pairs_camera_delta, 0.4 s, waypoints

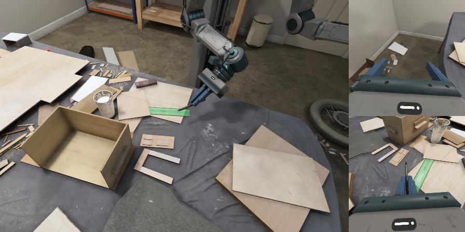R 75 -54 718, -69 70 19, -53 -67 53, 7. L 770 -52 630, 8 98 -19, -99 9 7, 110. Camera 586, 6 -66 -75

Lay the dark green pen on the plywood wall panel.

R: position x=+100 y=+76 z=-59 rotation rx=+1.5 ry=-19.3 rz=-22.3 grip=-7 | L: position x=+0 y=+0 z=+0
